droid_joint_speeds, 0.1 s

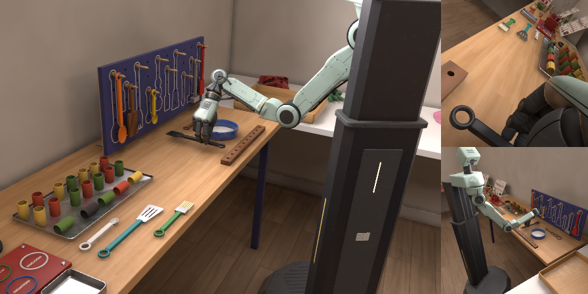R joints -53 29 81 -139 106 99, 302 511 46, -2 4 -100, -83 55 4, 11, tips 19 41 149, 31 71 149, 8 71 150, -13 51 68. Torso joints 638. Base. Camera -1281 648 744, 90 -11 -42, -10 -99 5

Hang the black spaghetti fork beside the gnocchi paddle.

[0.22, -0.06, 0.17, 0.93, -0.13, -0.18, 1.00, 0.000, 0.000, 0.000, 0.000, 0.000, 0.000, 0.000, 0.000, 0.000, 0.000, 0.000, 0.000, 0.000, 0.000, 0.000, 0.00]
